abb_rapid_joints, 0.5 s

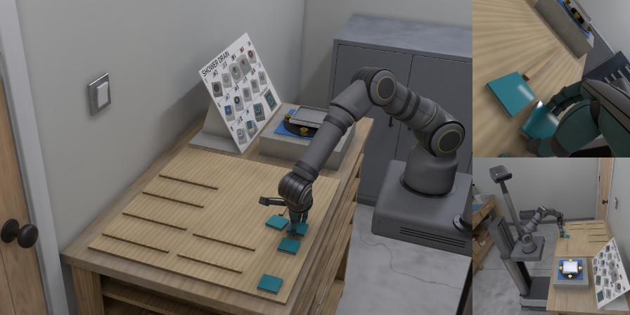R joints -35 48 22 89 -37 84 163, 356 248 28, 1 -3 -100, -2 -100 3, 44, tips 13 10 104, 18 66 105, 4 67 105. Torso joints 584. Base. Camera 79 1462 947, 30 -81 -50, -93 -36 2
MoveAbsJ [-35.0,47.6,22.2,88.7,-36.8,84.1,162.8], vmax, fine, tool0;
g_MoveTo 44.3;
Set_thumb [12.5,9.8,104.3];
Set_index [17.8,66.4,105.1];
Set_middle [3.7,67.1,104.9];
Set_torso [583.6];
Set_base [0.0,0.0,0.0];

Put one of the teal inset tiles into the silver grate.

MoveAbsJ [-30.8,39.8,22.0,94.7,-35.9,83.9,158.6], vmax, fine, tool0;
g_MoveTo 29.6;
Set_thumb [12.7,17.0,103.7];
Set_index [17.7,61.8,104.5];
Set_middle [3.7,64.6,104.4];
Set_base [0.1,0.0,0.0];
